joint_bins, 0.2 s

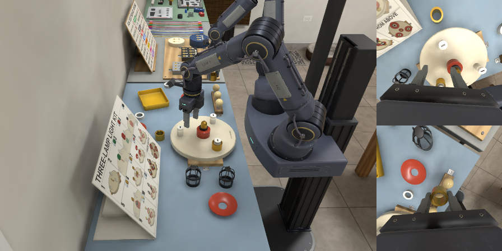R joints -29 8 -60 127 -17 40 42, 292 -363 135, 0 -1 -100, -87 -50 0, 41. L joints -24 39 7 100 -27 54 14, 424 19 146, -1 0 -100, -56 -83 0, 58. Torso joints 524. Base. Camera 504 967 854, -6 -79 -61, -100 5 2

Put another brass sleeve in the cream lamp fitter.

107 130 140 141 119 125 146 66 129 153 127 94 128 136 121 134 128 128 128 128
